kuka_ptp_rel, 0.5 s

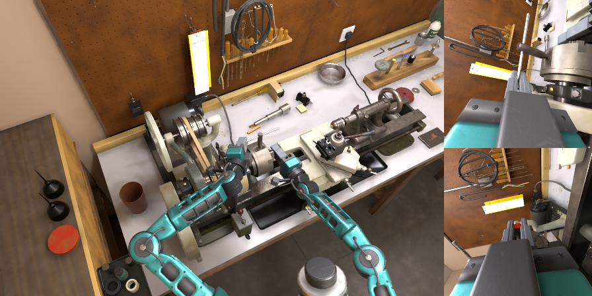R joints 90 -21 -113 31 -43 -7 -117, 675 256 312, 69 72 -9, -6 -6 -100, 15. L joints 130 71 -116 111 46 -49 -11, 582 361 439, 95 8 -29, -25 -29 -92, 7. Torso joints 241. Camera -50 205 1352, 53 20 -83, 32 -95 -2

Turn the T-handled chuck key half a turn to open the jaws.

R: PTP_REL {A1 -0.28, A2 -0.02, A3 0.39, A4 -0.20, A5 -0.55, A6 0.10, A7 0.04}
R: GRIP(0.0)
L: PTP_REL {A1 -2.24, A2 -9.34, A3 0.46, A4 6.86, A5 -14.72, A6 -17.31, A7 17.35}
L: GRIP(5.8)
SET_torso({t1 0.9})
